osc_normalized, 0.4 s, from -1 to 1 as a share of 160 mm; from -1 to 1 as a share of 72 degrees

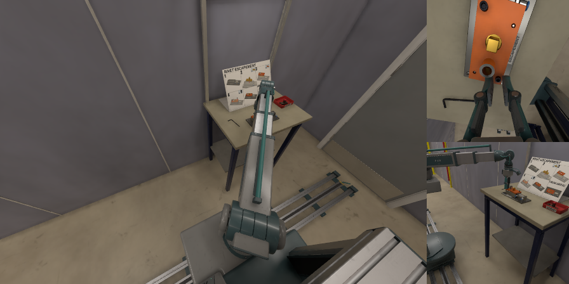R 571 -449 914, 0 0 -100, -96 -29 0, 15. Base. Camera 24 137 1558, 58 -27 -77, -43 -90 0

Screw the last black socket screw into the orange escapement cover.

[-0.020, -0.035, -0.002, 0.002, 0.000, 0.674, 0.68, 0.000, 0.000, 0.000]
